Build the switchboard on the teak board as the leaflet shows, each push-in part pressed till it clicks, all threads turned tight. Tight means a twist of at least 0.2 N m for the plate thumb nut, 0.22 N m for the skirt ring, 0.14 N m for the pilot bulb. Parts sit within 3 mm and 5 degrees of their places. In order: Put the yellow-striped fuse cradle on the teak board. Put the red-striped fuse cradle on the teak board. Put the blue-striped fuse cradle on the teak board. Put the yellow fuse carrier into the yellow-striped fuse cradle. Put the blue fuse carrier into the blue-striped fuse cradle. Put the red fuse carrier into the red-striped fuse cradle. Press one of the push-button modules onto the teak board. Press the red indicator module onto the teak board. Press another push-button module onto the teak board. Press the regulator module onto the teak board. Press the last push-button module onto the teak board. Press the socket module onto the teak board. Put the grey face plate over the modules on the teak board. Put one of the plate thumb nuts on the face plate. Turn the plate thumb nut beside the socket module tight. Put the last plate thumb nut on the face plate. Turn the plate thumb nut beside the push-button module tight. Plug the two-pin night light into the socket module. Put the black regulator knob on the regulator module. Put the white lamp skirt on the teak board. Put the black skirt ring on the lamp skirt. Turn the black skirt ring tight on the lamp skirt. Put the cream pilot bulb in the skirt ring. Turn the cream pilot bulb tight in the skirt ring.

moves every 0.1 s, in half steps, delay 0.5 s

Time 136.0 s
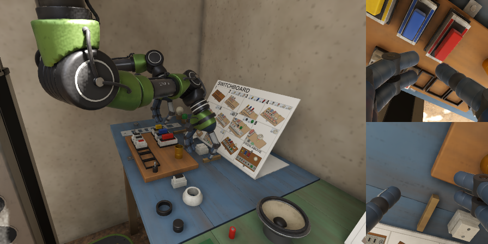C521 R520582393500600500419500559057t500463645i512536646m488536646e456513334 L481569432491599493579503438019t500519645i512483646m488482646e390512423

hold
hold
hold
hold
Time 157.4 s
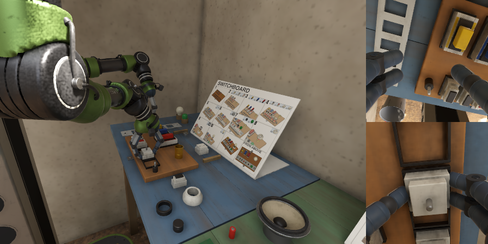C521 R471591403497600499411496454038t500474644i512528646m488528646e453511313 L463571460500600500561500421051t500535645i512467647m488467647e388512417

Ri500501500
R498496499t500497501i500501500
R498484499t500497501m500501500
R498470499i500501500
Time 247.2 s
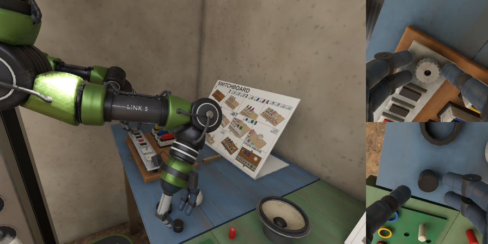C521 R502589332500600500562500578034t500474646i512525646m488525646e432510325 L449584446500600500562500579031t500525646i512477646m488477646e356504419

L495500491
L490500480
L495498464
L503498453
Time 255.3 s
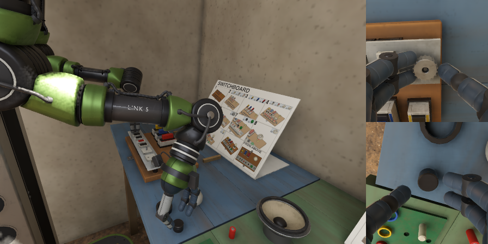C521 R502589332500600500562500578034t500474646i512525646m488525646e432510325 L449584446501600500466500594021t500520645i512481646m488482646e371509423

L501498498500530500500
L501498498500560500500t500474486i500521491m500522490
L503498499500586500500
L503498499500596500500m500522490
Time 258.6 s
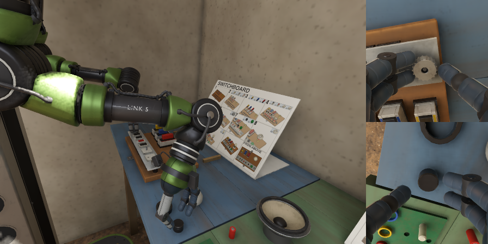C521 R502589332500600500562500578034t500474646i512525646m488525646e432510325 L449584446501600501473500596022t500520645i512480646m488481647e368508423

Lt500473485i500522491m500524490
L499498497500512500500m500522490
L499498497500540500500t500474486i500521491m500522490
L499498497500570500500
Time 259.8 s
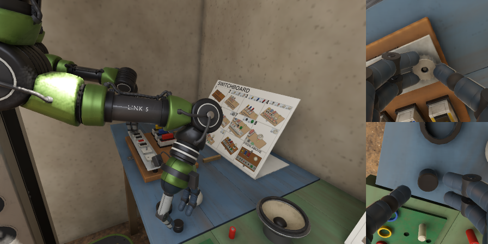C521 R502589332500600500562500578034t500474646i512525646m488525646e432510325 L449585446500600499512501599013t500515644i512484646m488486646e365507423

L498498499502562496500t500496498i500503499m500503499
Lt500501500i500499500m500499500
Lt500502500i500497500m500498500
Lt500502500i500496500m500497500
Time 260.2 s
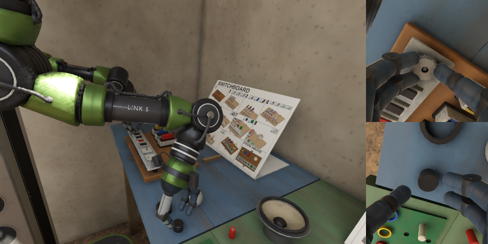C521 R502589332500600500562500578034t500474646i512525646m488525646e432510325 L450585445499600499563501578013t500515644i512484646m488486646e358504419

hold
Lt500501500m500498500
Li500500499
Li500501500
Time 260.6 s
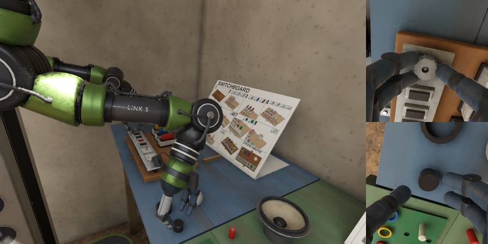C521 R502589332500600500562500578034t500474646i512525646m488525646e432510325 L449585445500600500585500553017t500518644i512483646m488484646e356503413

hold
Lt500501500i500499501m500498500
Lt500502501m500497500
hold
Lt500502501i500499500
Li500499500
Lt500501500
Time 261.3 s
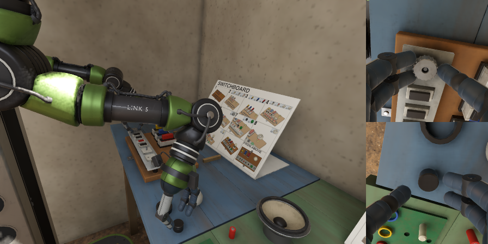C521 R502589332500600500562500578034t500474646i512525646m488525646e432510325 L449584445500600500585500553022t500520644i512480646m488481646e355503413

L500498500500502500500
L498498499500482500500
L498500499500454500500
L497500501500426500500
L499500502500402500500
L500498504502386501500
L501498503502378501500
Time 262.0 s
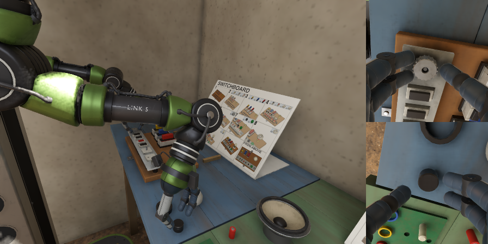C521 R502589332500600500562500578034t500474646i512525646m488525646e432510325 L449584445500600500585500552027t500523645i512479646m488479646e355503413

L501498503502374501500
L500498500502372501500
L500498500502378501500t500496500i500504500m500504500
L498498499502412501500t500495500
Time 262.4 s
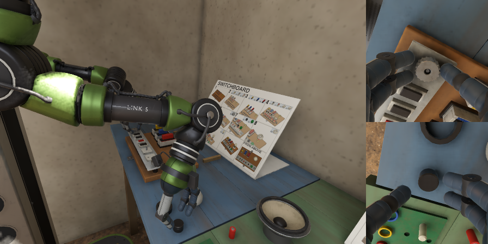C521 R502589332500600500562500578034t500474646i512525646m488525646e432510325 L449585445500600499558501581027t500523645i512479646m488479646e356504418

L498498499499450502500i500504500m500504500
L499500497499480502500t500495500i500505500m500504500
Lt500495500i500499500m500505500
Lt500499500i500501500m500501500
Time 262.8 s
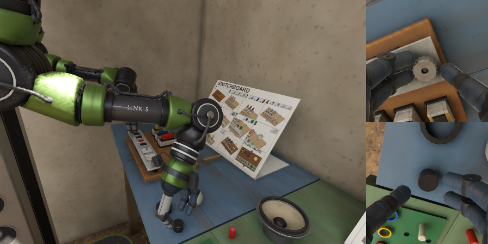C521 R502589332500600500562500578034t500474646i512525646m488525646e432510325 L449585446501600500493500600027t500523645i512479646m488479646e365507423

Lt500489495i500508497m500508497
Lt500480490i500517494m500515494
L498500499500506500500t500482492i500514495m500513495
L500498500500532500500t500483492i500514495m500513495
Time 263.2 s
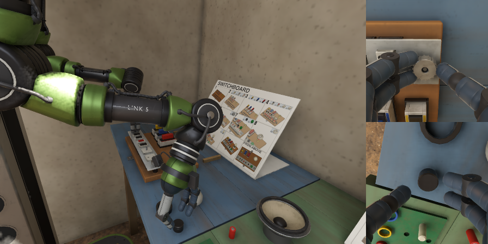C521 R502589332500600500562500578034t500474646i512525646m488525646e432510325 L449584446501600500463500593018t500518646i512482647m488483647e371509423

L501498498500562500500t500481491i500516494m500515494
L501498498500586500500t500480490
L501498498500596500500i500517493m500516493
L501498498501600498500t500477488i500519492m500518492
L501498498501600498500
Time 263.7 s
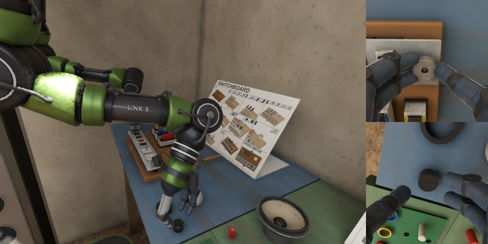C521 R502589332500600500562500578034t500474646i512525646m488525646e432510325 L449585446500600500463500593015t500516645i512484646m488484646e371509423

L501498498501602498500t500476488m500519492
L499498497501600498500i500520492
L499498497501600498500
L499498497501594498500t500480491i500516494m500516494
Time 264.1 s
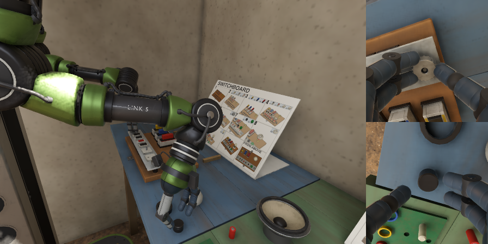C521 R502589332500600500562500578034t500474646i512525646m488525646e432510325 L449585446500600500501500600014t500516644i512484646m488484646e366508423

L499498497501570498500t500492497i500506498m500506498
L499498497502540496500t500501500i500499500m500499500
Lt500502500i500498500m500498500
L498498499t500502500i500497500m500497500
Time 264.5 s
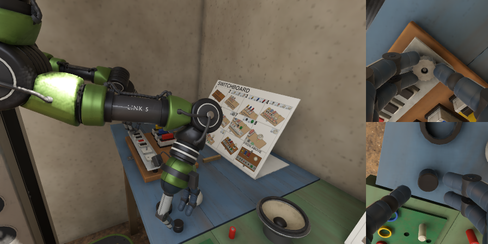C521 R502589332500600500562500578034t500474646i512525646m488525646e432510325 L449585446499600499554501584014t500515644i512484646m488484646e358504420

Lt500502500i500497500m500497500
hold
Lm500498500
L500500500500498500500t500501500
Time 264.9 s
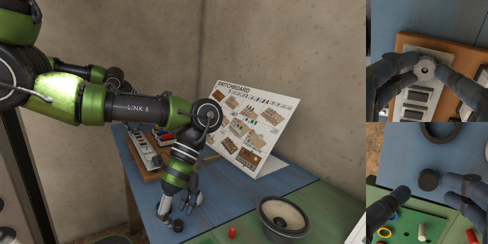C521 R502589332500600500562500578034t500474646i512525646m488525646e432510325 L449585445499600500584500554016t500517645i512483646m488484646e356503414

L498500499499474502500t500502500i500499500m500498500
L498500499499444502500
L499500502500416500500t500502500i500499500
L501500503501396498500i500499500
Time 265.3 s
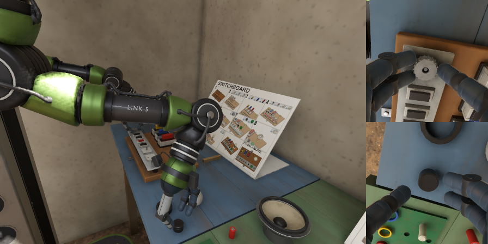C521 R502589332500600500562500578034t500474646i512525646m488525646e432510325 L449584445500600500585499553023t500520645i512480647m488480646e355502413

L501498503501384498500
L501498503503376499500
L499498502502374501500
L500498500502374501500
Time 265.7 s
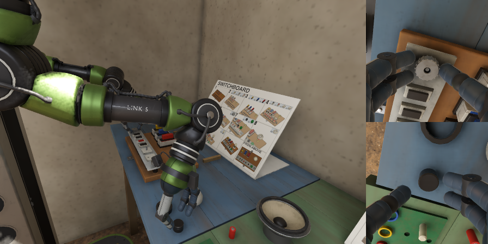C521 R502589332500600500562500578034t500474646i512525646m488525646e432510325 L449584445499600499575501566026t500522645i512479647m488479646e355503415

L500498500502388501500t500496500i500505500m500504500
L498498499499424502500
L498498499499460502500i500505500m500504500
Lt500496500i500505500m500504500
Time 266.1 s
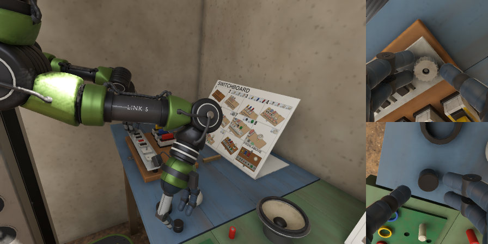C521 R502589332500600500562500578034t500474646i512525646m488525646e432510325 L449585446501600499522500598027t500523645i512478647m488478646e360506422

Lt500496500i500501500m500505500
L498500499t500499500i500503499m500502500
Lt500488495i500512495m500510496
Lt500481491i500517493m500515494
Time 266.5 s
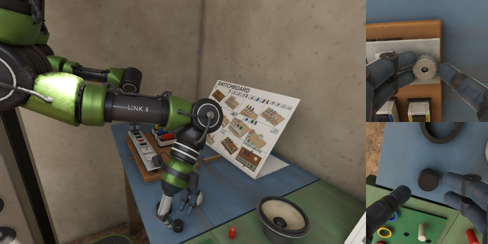C521 R502589332500600500562500578034t500474646i512525646m488525646e432510325 L449584446501600500466500594021t500520645i512482647m488481646e370509423

L500500500500512500500i500515494m500514494
L500500500500540500500t500482492i500516494m500515494
L500498500500570500500t500482492
L500498500500590500500i500517494
L499498497500598500500t500480491i500518493m500515494
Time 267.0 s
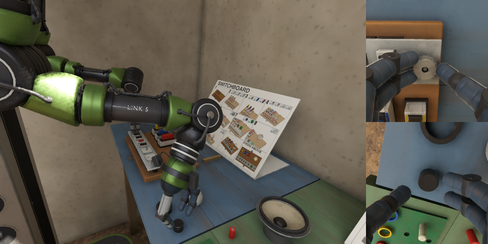C521 R502589332500600500562500578034t500474646i512525646m488525646e432510325 L449584446500600500463500593017t500518645i512483647m488483647e371509423

L498498499501600498500t500478489i500520492m500517493
L498498499501600498500t500475487i500522490m500519491
L498498499501600498500t500474486m500520491
L499498497501600498500t500475487
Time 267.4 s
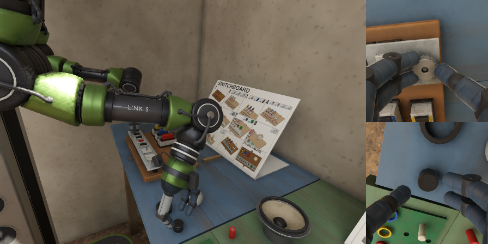C521 R502589332500600500562500578034t500474646i512525646m488525646e432510325 L449585446500600500479500598015t500516644i512484646m488485646e369509423

L497498496501600498500i500523490
L498498499501590498500t500483492i500515494m500513495
L498498499502562496500t500496498i500504499m500503499
Lt500501500i500499500m500499500
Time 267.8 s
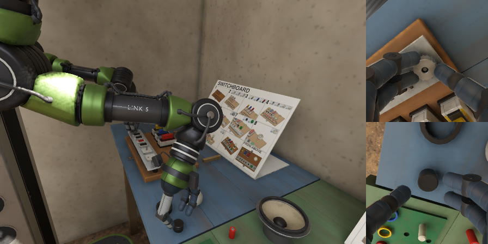C521 R502589332500600500562500578034t500474646i512525646m488525646e432510325 L449585446500600499532501595014t500516644i512485646m488485646e361506422

Lt500502500i500497500m500497500
Lt500502500i500497500m500497500
Lt500502500i500497500m500497500
hold
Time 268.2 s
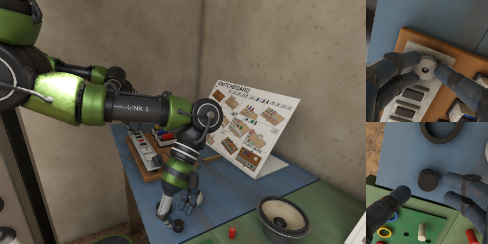C521 R502589332500600500562500578034t500474646i512525646m488525646e432510325 L449585445499600499577501564014t500516644i512485646m488486646e356503416

hold
Li500498500m500498500
Lt500501501
Lt500502501m500498500
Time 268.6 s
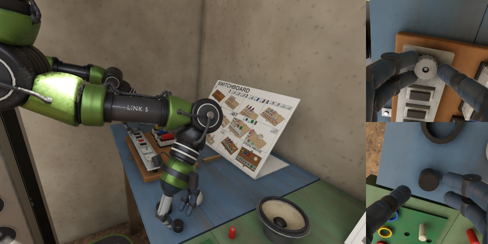C521 R502589332500600500562500578034t500474646i512525646m488525646e432510325 L449584445501600500585499552020t500519644i512482647m488482646e355502413

Li500499500
hold
Lt500501500
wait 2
L500500500500502500500
L498500499499482502500
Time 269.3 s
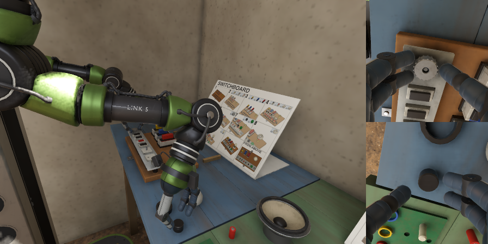C521 R502589332500600500562500578034t500474646i512525646m488525646e432510325 L449584445501600500585499553027t500523645i512478647m488479646e355502413

L498500499499454502500
L497500501500426500500
L499498502500402500500
L501498503503386499500
L501498503503376499500
L501498503503374499500
L499498502502372501500
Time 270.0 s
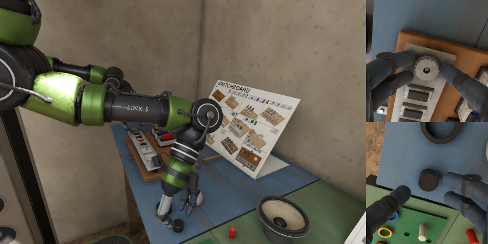C521 R502589332500600500562500578034t500474646i512525646m488525646e432510325 L449585445500600499578501563027t500523645i512478647m488479646e355503414

L500498500499380502500t500496500i500505500m500503500
L498498499499412502500t500495500m500504500
L499498497499450502500i500505500
Lt500495500i500502500m500504500
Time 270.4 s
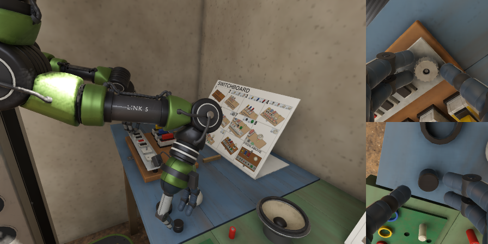C521 R502589332500600500562500578034t500474646i512525646m488525646e432510325 L449585446501600500527500596028t500523645i512478647m488479646e360505422

Lt500495500i500500499m500504500
Lt500501500m500504500
Lt500490496i500509497m500507498
Lt500480490i500517494m500515494
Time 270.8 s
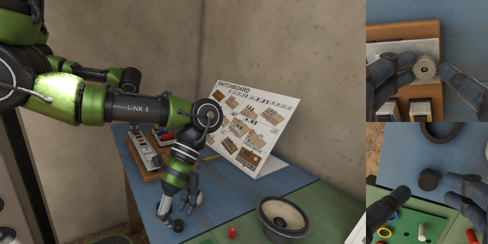C521 R502589332500600500562500578034t500474646i512525646m488525646e432510325 L449584446501600500468500595021t500519645i512482647m488481646e369509423

L500500500500506500500t500479490i500517494m500515493
L500500500500530500500t500481491i500514495m500514494
L500500500500560500500i500515495
L500498500500586500500t500480491i500516494m500515494
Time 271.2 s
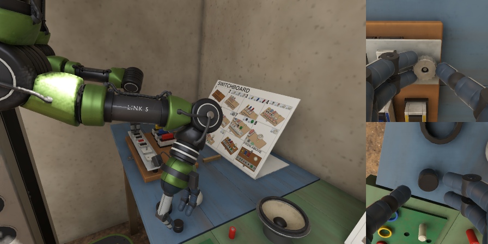C521 R502589332500600500562500578034t500474646i512525646m488525646e432510325 L449584446501600500463500593019t500518646i512482646m488483647e371509423

L501498498500596500500i500517494
L501498498503600499500t500479490i500517493m500516493
L501498498503600499500t500477488i500519492m500518492
L501498498501602498500t500474487i500521491m500520491
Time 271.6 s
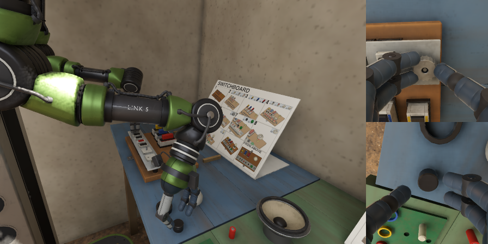C521 R502589332500600500562500578034t500474646i512525646m488525646e432510325 L449584446500600500470500595015t500516644i512484646m488484646e371509423

L499500497501602498500
L499500497499600497500
L500498496501594498500t500479490i500516493m500516493
L499498497501570498500t500492497i500506498m500506498
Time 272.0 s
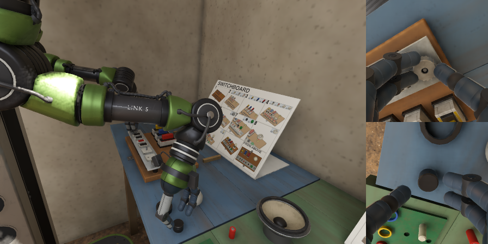C521 R502589332500600500562500578034t500474646i512525646m488525646e432510325 L449584446500600500522501598014t500516644i512485646m488484646e363507423

L499498497t500501500i500499500m500499500
Lt500502500i500498500m500498500
L498500499500490500500t500502500i500497500m500497500
Lt500502500m500497500
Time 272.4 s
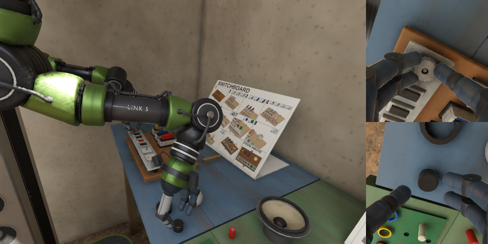C521 R502589332500600500562500578034t500474646i512525646m488525646e432510325 L449585446499600499570501571013t500516644i512486646m488485646e357504418

Li500498500
hold
Li500498500
Lt500503500i500495500m500497500
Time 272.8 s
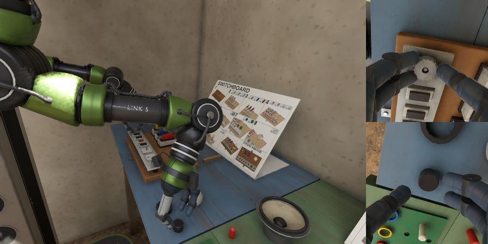C521 R502589332500600500562500578034t500474646i512525646m488525646e432510325 L449584445500600501585500553019t500519645i512483646m488482646e355503413

Lt500504500
Lm500497500
hold
L498500499499484502500
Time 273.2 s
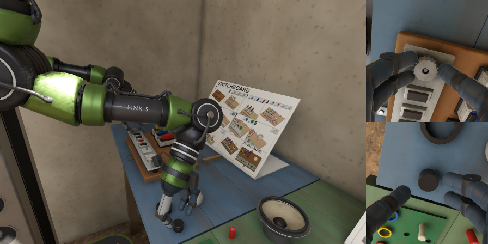C521 R502589332500600500562500578034t500474646i512525646m488525646e432510325 L449584446500600500581500558023t500520645i512481646m488480646e356503414

L498500499499452502500
L498500499500422500500
L500500500501398498500
L501498503503386499500
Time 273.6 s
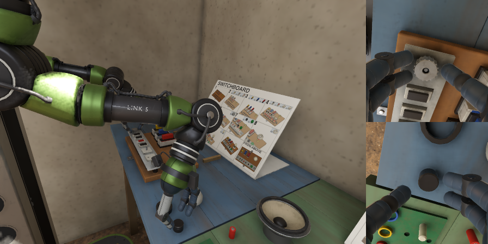C521 R502589332500600500562500578034t500474646i512525646m488525646e432510325 L449584446499600500581500558030t500524645i512477646m488477646e356503414

L503498504503382499500
L502498501502380501500
L500498500502380501500
L498498499501390503500
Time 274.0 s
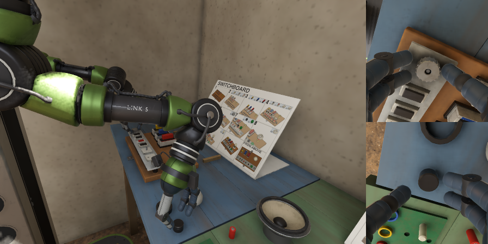C521 R502589332500600500562500578034t500474646i512525646m488525646e432510325 L448585445499600499563502577031t500524645i512477646m488477646e356504417

L498498499501424503500
hold
hold
hold
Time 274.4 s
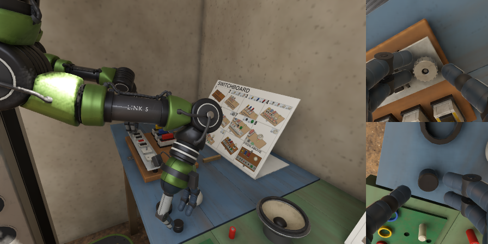C521 R502589332500600500562500578034t500474646i512525646m488525646e432510325 L449585446500600499504501600031t500524645i512477646m488477646e363507423

hold
hold
hold
L500500500
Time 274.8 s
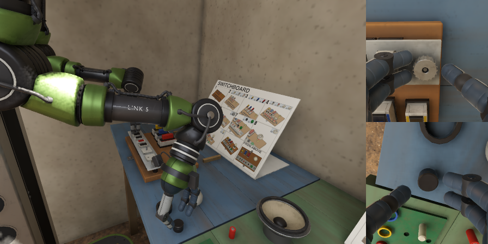C521 R502589332500600500562500578034t500474646i512525646m488525646e432510325 L449584446500600500464500593031t500524645i512477646m488477646e371509423

L500500500500502500500t500496499i500503499m500503499
L500500500501500498500t500499500i500501500m500501500
Lt500495499i500504499m500504499
Lt500499501i500501501m500501501
Lt500492501i500509501m500509501
Lt500492498i500506499m500506499
Lt500499500i500502500m500502500
Lt500496499i500503499m500503499
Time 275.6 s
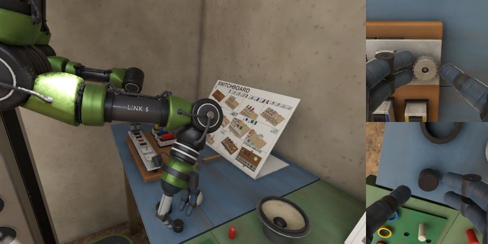C521 R502589332500600500562500578034t500474646i512525646m488525646e432510325 L449585446499600500463500593027t500522644i512478646m488478646e372509423

Lt500486494i500512496m500511496
L499500497t500475488i500520492m500520492
L499500497500504500500t500472485i500523490m500523490
L501500498500530500500
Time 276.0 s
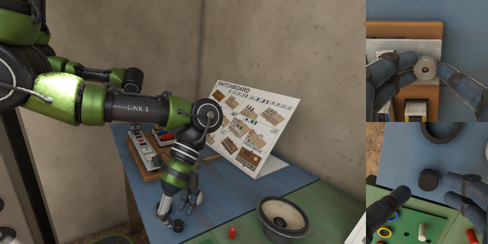C521 R502589332500600500562500578034t500474646i512525646m488525646e432510325 L449585446500600500463500593018t500518645i512483647m488483647e372509423

L501498498500560500500m500521491
L501498498500586500500
L501498498501598498500m500520491
L501498498501602498500
L498500499500484500500
Lm500517492
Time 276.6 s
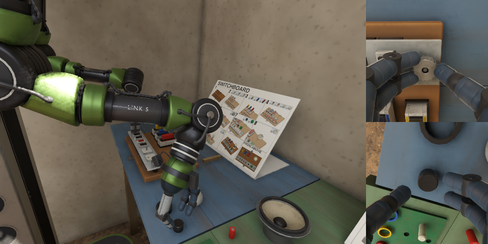C521 R502589332500600500562500578034t500474646i512525646m488525646e432510325 L449585446500600500466500594014t500516644i512485646m488485646e371509423

hold
hold
hold
L496500498500520500500
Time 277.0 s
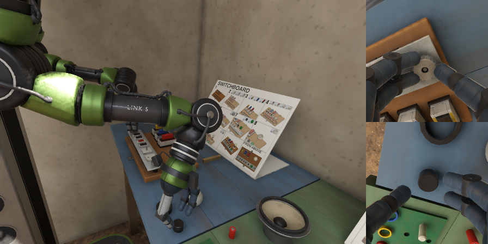C521 R502589332500600500562500578034t500474646i512525646m488525646e432510325 L449585446500600499514501599013t500516644i512484646m488487645e364507423

L496500498500544500500t500475487
L497500496500564500500
L497500496500568500500
L496500498502552501500m500516493
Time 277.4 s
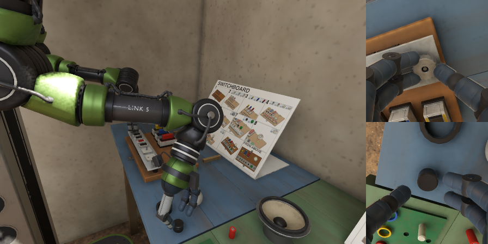C521 R502589332500600500562500578034t500474646i512525646m488525646e432510325 L449585446500600499494501600013t500516644i512484646m488487645e367508423

hold
Li500525489m500513495
L491498500500504500500
Lt500476488m500510496
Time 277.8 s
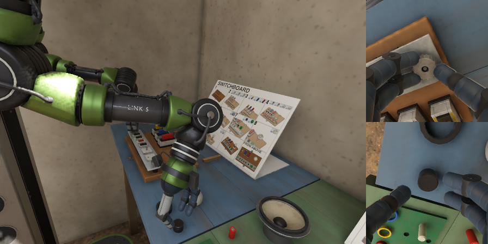C521 R502589332500600500562500578034t500474646i512525646m488525646e432510325 L449585446500600499512501599013t500516644i512484646m488487645e364507423

L491500500
L491500500500508500500i500525489m500509496
L492500498500520500500t500477489
L492500498500532500500
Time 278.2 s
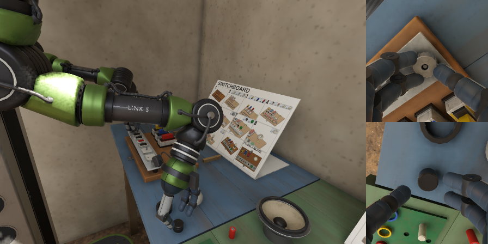C521 R502589332500600500562500578034t500474646i512525646m488525646e432510325 L450585445499600500534500594012t500515644i512482646m488491644e362506422

L492500498502540501500m500508496
L491500500502544501500
L491500500502544501500
L493500501500538500500t500478490m500505498
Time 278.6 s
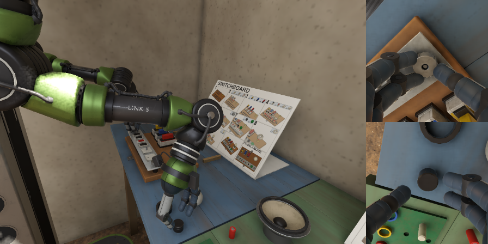C521 R502589332500600500562500578034t500474646i512525646m488525646e432510325 L450585445500600499535501594012t500515644i512482646m488491645e361506422

hold
hold
L490500502t500480490i500528487m500503498
hold
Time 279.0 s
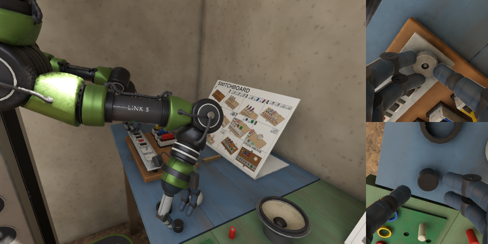C521 R502589332500600500562500578034t500474646i512525646m488525646e432510325 L450585445499600500552500585011t500515644i512481647m488492644e359505421

Lt500481491i500527488m500501499
L497500501500500500500
hold
hold
